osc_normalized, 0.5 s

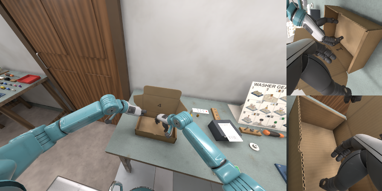R 489 -18 46, 3 -4 -100, 69 73 -1, 57, tips 15 10 124, 21 83 125, 4 83 125. L 499 155 147, 66 15 -74, -5 99 16, 75, tips 15 -2 124, 21 -92 125, 4 -92 125. Base. Head 13 42. Camera 129 19 632, 72 17 -67, 23 -97 0

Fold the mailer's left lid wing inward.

[0.003, 0.012, -0.197, 0.039, 0.037, -0.039, -0.21, 0.000, 0.000, 0.000, 0.000, 0.000, 0.000, 0.000, 0.000, 0.000, 0.211, 0.118, 0.049, 0.087, -0.314, -0.440, -0.56, 0.000, 0.000, 0.000, 0.000, 0.000, 0.000, 0.000, 0.000, 0.000, 0.000, 0.000, 0.000, 0.000, 0.000]
